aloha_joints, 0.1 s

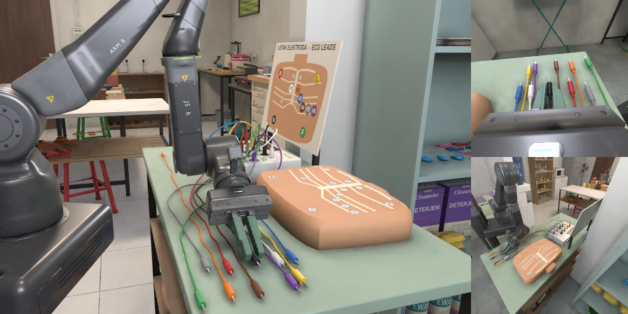R joints 65 58 118 -85 60 -5, 35 -421 23, -80 -32 -50, -38 93 0, 11. Torso joints 445. Camera -551 -450 342, 96 9 -26, 10 -100 0
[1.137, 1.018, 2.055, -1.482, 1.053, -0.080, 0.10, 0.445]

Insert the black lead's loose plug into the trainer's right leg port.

[1.114, 0.914, 2.063, -1.381, 1.017, -0.188, 0.00, 0.445]
